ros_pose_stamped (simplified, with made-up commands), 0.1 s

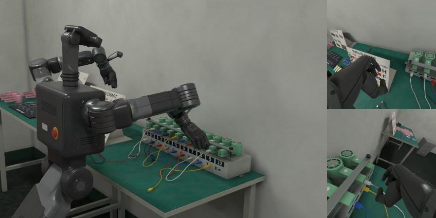R 563 -166 129, 34 0 -94, 0 -100 0, 11, tips 17 28 106, 18 66 108, 6 43 74, -10 40 66, -22 40 59. L 474 427 320, 14 -26 -96, -65 -75 11, 13, tips 17 -27 107, 17 -67 108, 7 -43 74, -10 -40 66, -22 -40 59. Base. Camera -710 -1482 776, 60 76 -25, 79 -62 1
right_pose: {position: {x: 0.5632, y: -0.1663, z: 0.1291}, orientation: {x: -0.985, y: 0.000, z: -0.173, w: 0.001}}
right_gripper: {position: 0.0112}
right_thumb: {thumb_x: 0.0171, thumb_y: 0.0283, thumb_z: 0.1064}
right_index: {index_x: 0.0176, index_y: 0.0656, index_z: 0.1080}
right_middle: {middle_x: 0.0063, middle_y: 0.0433, middle_z: 0.0743}
right_ring: {ring_x: -0.0099, ring_y: 0.0401, ring_z: 0.0658}
right_little: {little_x: -0.0216, little_y: 0.0395, little_z: 0.0590}
left_pose: {position: {x: 0.4736, y: 0.4273, z: 0.3204}, orientation: {x: 0.929, y: -0.339, z: 0.113, w: 0.098}}
left_gripper: {position: 0.0134}
left_thumb: {thumb_x: 0.0168, thumb_y: -0.0269, thumb_z: 0.1066}
left_index: {index_x: 0.0171, index_y: -0.0675, index_z: 0.1079}
left_middle: {middle_x: 0.0065, middle_y: -0.0432, middle_z: 0.0743}
left_ring: {ring_x: -0.0099, ring_y: -0.0401, ring_z: 0.0659}
left_little: {little_x: -0.0216, little_y: -0.0396, little_z: 0.0591}
base: {forward: 0.0000, left: 0.0000, turn_left: 0.000}

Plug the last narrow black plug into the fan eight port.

right_pose: {position: {x: 0.5636, y: -0.1683, z: 0.1283}, orientation: {x: -0.985, y: 0.000, z: -0.173, w: 0.002}}
right_gripper: {position: 0.0117}
right_thumb: {thumb_x: 0.0168, thumb_y: 0.0280, thumb_z: 0.1064}
right_index: {index_x: 0.0173, index_y: 0.0664, index_z: 0.1087}
right_middle: {middle_x: 0.0063, middle_y: 0.0434, middle_z: 0.0738}
right_ring: {ring_x: -0.0099, ring_y: 0.0400, ring_z: 0.0659}
right_little: {little_x: -0.0214, little_y: 0.0395, little_z: 0.0587}
left_pose: {position: {x: 0.4740, y: 0.4248, z: 0.3213}, orientation: {x: 0.929, y: -0.339, z: 0.113, w: 0.098}}
left_gripper: {position: 0.0135}
left_thumb: {thumb_x: 0.0164, thumb_y: -0.0269, thumb_z: 0.1065}
left_index: {index_x: 0.0169, index_y: -0.0674, index_z: 0.1078}
left_middle: {middle_x: 0.0065, middle_y: -0.0435, middle_z: 0.0739}
left_ring: {ring_x: -0.0100, ring_y: -0.0400, ring_z: 0.0657}
left_little: {little_x: -0.0213, little_y: -0.0395, little_z: 0.0588}
base: {forward: -0.0021, left: 0.0059, turn_left: 0.007}
